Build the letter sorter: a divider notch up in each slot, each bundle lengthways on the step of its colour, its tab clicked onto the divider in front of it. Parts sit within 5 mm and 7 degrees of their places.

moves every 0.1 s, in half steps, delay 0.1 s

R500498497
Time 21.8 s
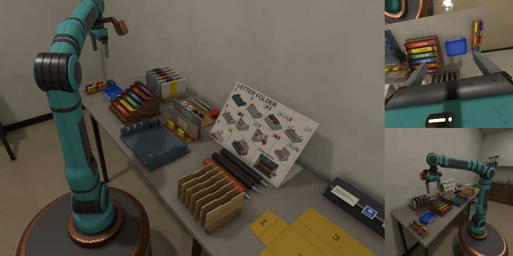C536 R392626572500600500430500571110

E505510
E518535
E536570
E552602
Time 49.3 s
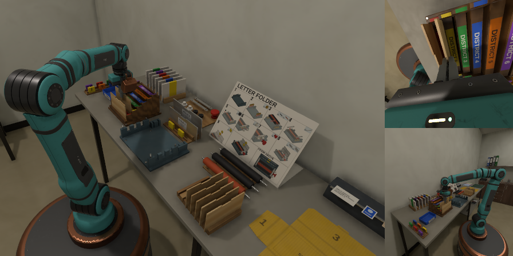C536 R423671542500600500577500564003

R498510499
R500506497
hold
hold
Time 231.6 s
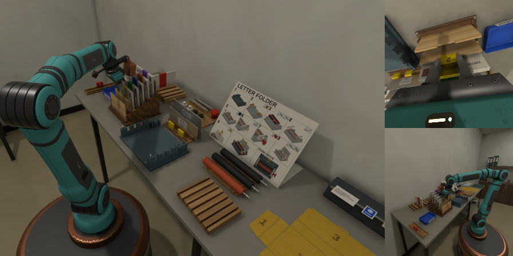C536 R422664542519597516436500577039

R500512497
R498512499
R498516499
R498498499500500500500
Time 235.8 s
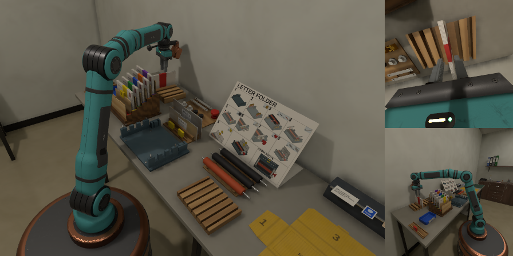C536 R468663615500600500442500581027

hold
R500510497
R500524497
R498532499
R500530500
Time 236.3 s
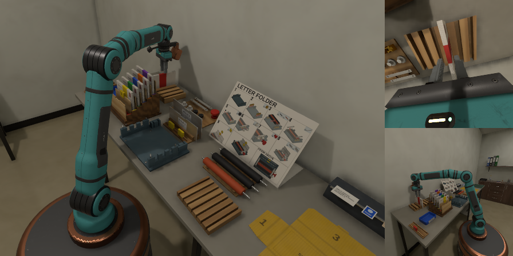C536 R468667616500600500442500581027

R500518497
R500508497
hold
hold
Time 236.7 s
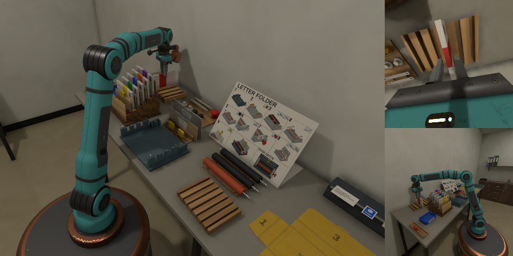C536 R468670616500600500442500581027

R501498498500500500473
hold
hold
R500496497
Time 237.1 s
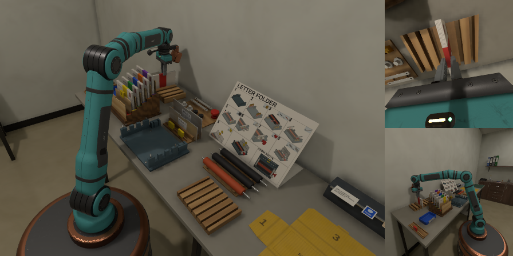C536 R468670616500600500442500581010

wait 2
R500482497
R500464497
R500432497
R500406497
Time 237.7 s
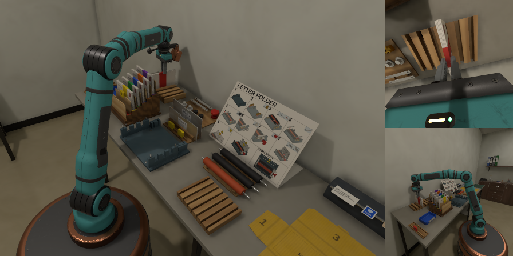C536 R468665616500600500442500581010

R500382497
R500372497
R501366498
R500366497
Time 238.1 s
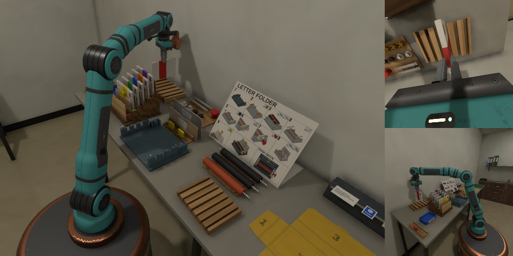C536 R468646616500600500442500581010

R501366496
R495370489500496500500
R482388470500486500500
R469412448500474500500
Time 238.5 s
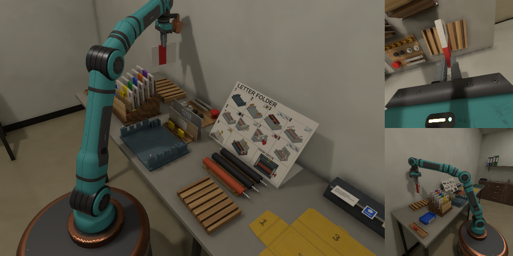C536 R467621614500600500440500580010

R458440430500464500500
R453458425500458500500
R454476427500456500500
R454484428500454500500
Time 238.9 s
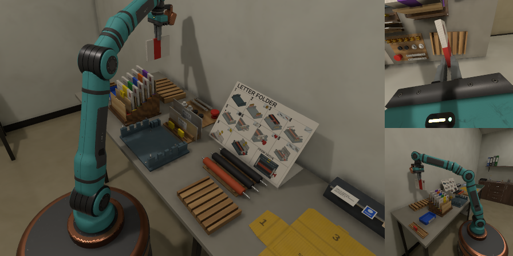C536 R459613602500600500422500563010

R455490426501454502500
R452492424501454502500
R452494424500456500500
R452494423500456500500
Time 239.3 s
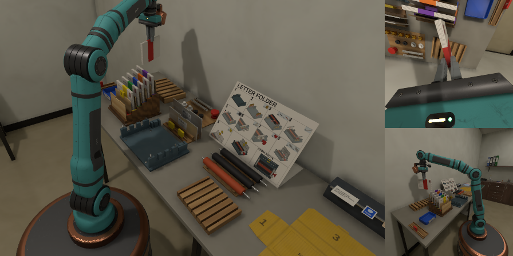C536 R451612589500600500408500539010

R453494424498456501500
R453494425498454501500
R453494425500454500500
R453496425500456500500
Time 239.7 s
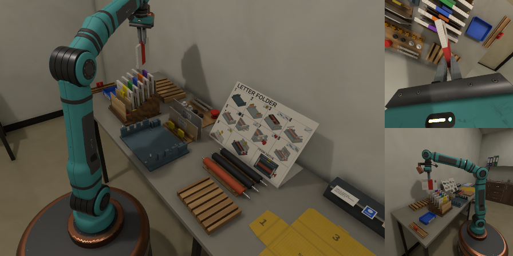C536 R444612578500600499401500515010

R453494423500456502500
R453496424500456502500
R452494425500454500500
R453496425500456500500
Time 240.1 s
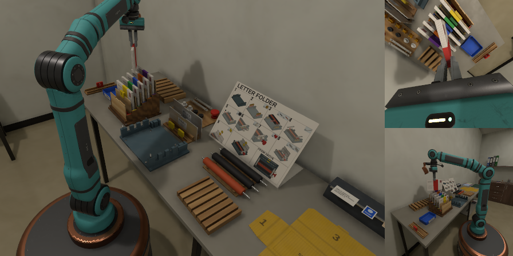C536 R434611564500600500401500484010

R454496425500456500500
R454500425500456502500
R454504425500454500500
R454512426500456500500
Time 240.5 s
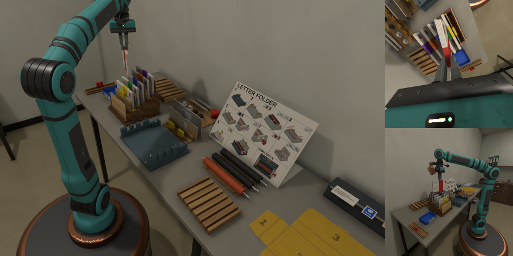C536 R426612551500600499410500457010

R453528427500458500500
R456548431499464502500
R470578451499474502500
R486600475
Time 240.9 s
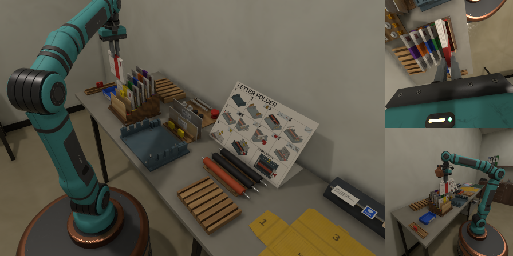C536 R419620539501600499422500437010

R499608494500496500500
R506598502
R505572504
R506546502
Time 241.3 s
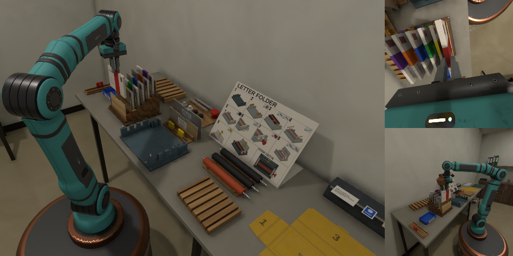C536 R419638539500600499423500436010

hold
R501506498
hold
hold
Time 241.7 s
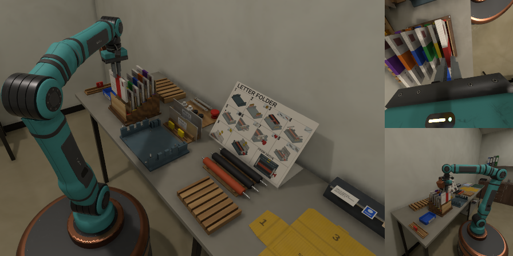C536 R419641539501600499423500436010

hold
R498512499
R500528500
R500550500
R502562501
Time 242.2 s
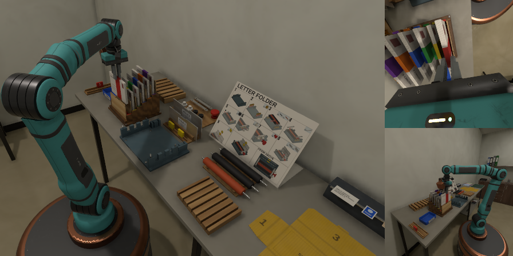C536 R420645540501600499423500436010

R501566498
R501560498
R501548498
R501538498
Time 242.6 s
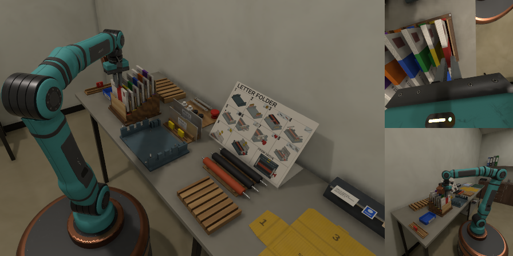C536 R420657540501600499423500436010

R500526500
R498520499
R498510499
hold
